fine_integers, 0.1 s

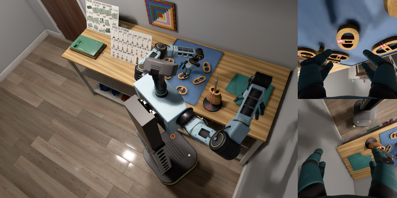R 332 -342 491, 0 0 -100, 0 100 0, 112, tips 19 -66 131, 19 66 131, -19 66 131, -19 -66 131. L 435 294 73, -50 31 -81, -53 -85 0, 72, tips 18 44 131, 19 -44 132, -19 -44 131, -19 45 131. Base. Camera -244 -554 1504, 19 49 -85, 79 -59 -16
33244,-34193,49120,20,-31392,-31,11170,1858,-6586,13115,1857,6572,13120,-1857,6572,13120,-1857,-6571,13121,43547,29374,7293,-27307,7801,8869,7170,1820,4409,13106,1857,-4382,13159,-1857,-4437,13094,-1857,4457,13091,0,0,0

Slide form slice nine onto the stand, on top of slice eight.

33255,-34195,49117,21,-31399,-6,11170,1858,-6583,13117,1857,6567,13123,-1857,6567,13123,-1857,-6567,13123,43379,29428,4803,-27323,7730,8836,7201,1821,4424,13106,1857,-4409,13159,-1857,-4446,13097,-1857,4434,13091,1,1,3
